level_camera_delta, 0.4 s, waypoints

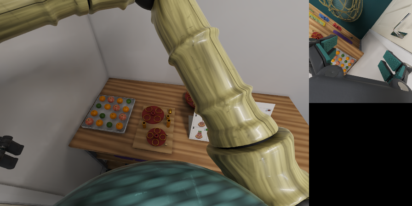R -377 310 87, 0 100 1, -98 0 -19, 112. Base. Head -13 50. Camera 817, 0 76 65, 100 0 0

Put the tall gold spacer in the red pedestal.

R522537583513552503500 B500500500
